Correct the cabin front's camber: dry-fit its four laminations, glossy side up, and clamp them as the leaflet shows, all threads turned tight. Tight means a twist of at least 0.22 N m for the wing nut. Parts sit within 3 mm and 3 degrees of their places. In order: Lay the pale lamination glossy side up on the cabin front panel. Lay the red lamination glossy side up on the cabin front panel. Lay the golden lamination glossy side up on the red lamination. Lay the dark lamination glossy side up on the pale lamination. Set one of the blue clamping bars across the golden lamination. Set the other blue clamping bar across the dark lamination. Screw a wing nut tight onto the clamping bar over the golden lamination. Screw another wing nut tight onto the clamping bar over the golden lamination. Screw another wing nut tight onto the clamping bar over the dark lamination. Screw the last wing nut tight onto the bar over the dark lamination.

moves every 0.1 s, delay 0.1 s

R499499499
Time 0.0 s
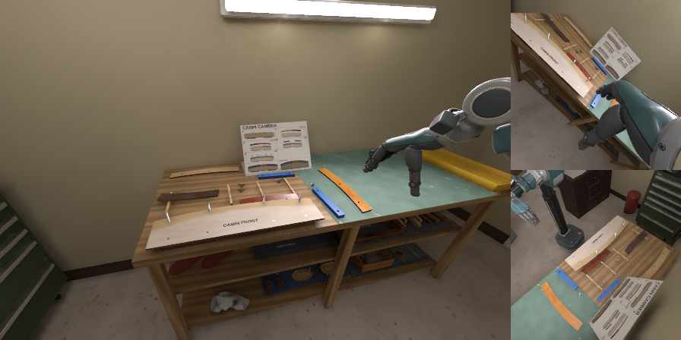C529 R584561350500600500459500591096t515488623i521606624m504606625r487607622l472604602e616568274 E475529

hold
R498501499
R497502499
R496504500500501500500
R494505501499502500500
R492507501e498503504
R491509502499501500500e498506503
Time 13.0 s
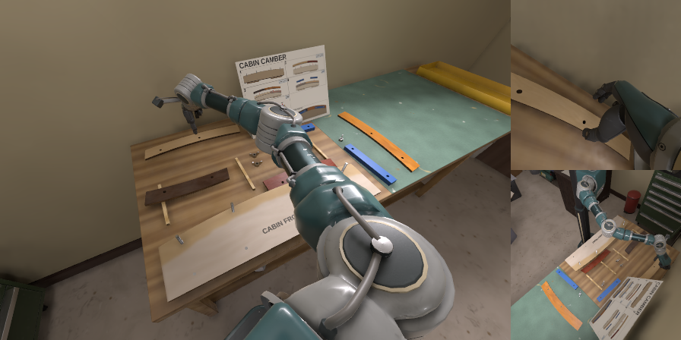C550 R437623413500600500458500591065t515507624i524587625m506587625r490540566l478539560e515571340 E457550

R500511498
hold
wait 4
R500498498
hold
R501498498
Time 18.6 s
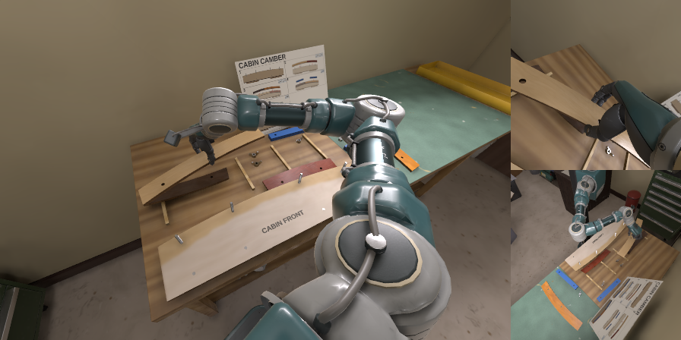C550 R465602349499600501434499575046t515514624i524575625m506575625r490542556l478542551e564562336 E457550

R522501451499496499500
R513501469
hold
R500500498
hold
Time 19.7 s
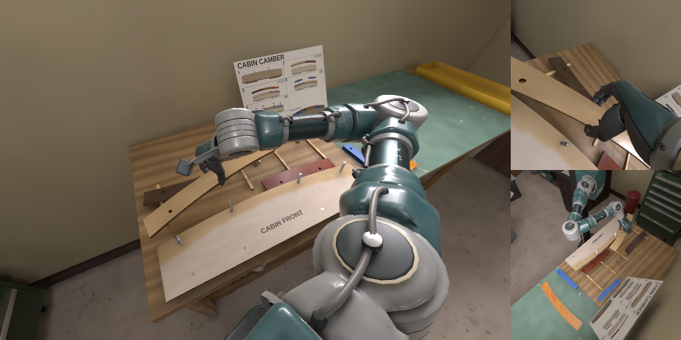C550 R473602333500600500431500572046t515514624i524575625m506575625r490542556l478542551e573560333 E457550

B482461446
B479457441
B480456441
B482460445
R497499497500500500500 B485466454
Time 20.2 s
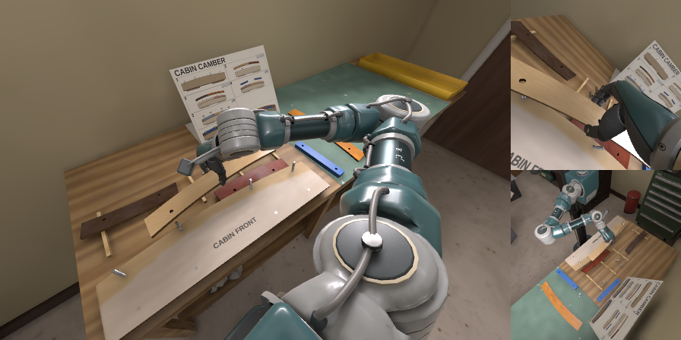C550 R473602333500600500431500572046t515514624i524575625m506575625r490542556l478542551e572560332 E457550

B488476466
B494487481
hold
hold
Rt503524496r500501500
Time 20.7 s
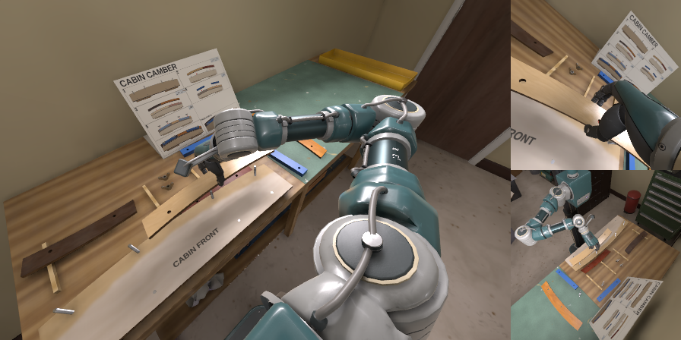C550 R472602332500600500431500572046t515514624i524575625m506575625r490542556l478542551e569560333 E457550

hold
hold
hold
hold
hold
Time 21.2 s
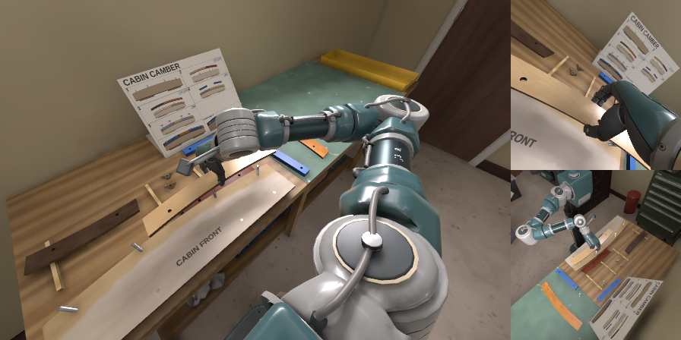C550 R473602333500600500431500572046t516514624i524575625m506575625r490543556l478542551e571560332 E457550

E502500
Rt501525495 E519500
E549500
E581500
E602500
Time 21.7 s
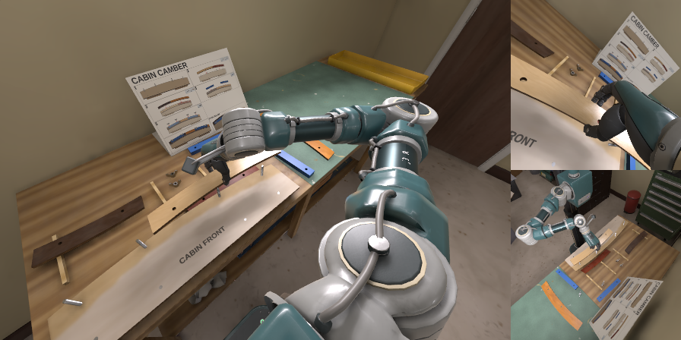C550 R479602334500600500436500576046t516514624i524575625m506575625r490543556l478542551e577560328 E460550

E601500
E578500
hold
hold
hold
